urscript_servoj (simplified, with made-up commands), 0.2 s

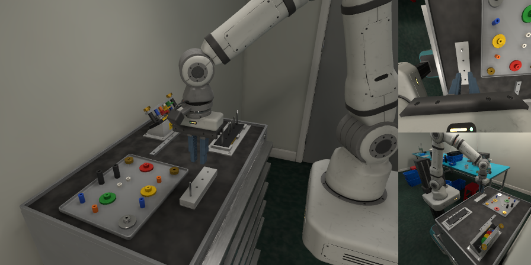R joints -29 11 116 0 53 -60, 440 209 97, 0 -1 -100, 100 -2 0, 15. Torso joints 517. Base. Camera 207 726 457, 36 -81 -46, -92 -40 -2
servoj([-0.5059, 0.1959, 2.0191, -0.0075, 0.9285, -1.0394])
rq_move(219)
set_torso([0.517])
set_base([0.000, 0.000, 0.0000])

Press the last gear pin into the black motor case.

servoj([-0.5885, 0.2536, 1.9670, 0.0000, 0.9194, -0.9610])
